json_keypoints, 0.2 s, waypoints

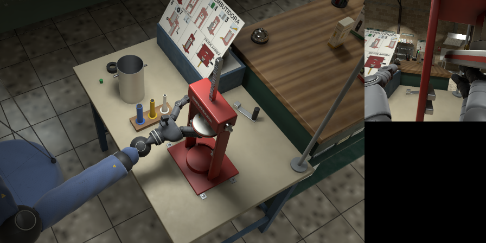R 984 -95 235, 84 50 21, 50 -87 8, 142, tips 0 -80 177, 15 90 175, -15 79 178. Base. Camera 849 -965 1387, 4 58 -81, 100 0 5
{"arm": {"points": [883.6, -154.7, 209.7, 944.4, -24.9, 228.8, 1024.5, -164.7, 240.9], "thumb": [0.0, -79.9, 177.0], "index": [15.2, 89.9, 174.9], "middle": [-15.2, 78.6, 178.3]}, "base": [0.0, 0.0, 0.000]}

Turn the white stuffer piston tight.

{"arm": {"points": [850.1, -143.0, 212.8, 910.5, -13.2, 229.5, 990.1, -150.7, 246.1], "thumb": [0.0, -81.0, 176.7], "index": [15.2, 85.0, 176.6], "middle": [-15.2, 78.7, 178.3]}, "base": [0.0, 0.1, 0.000]}
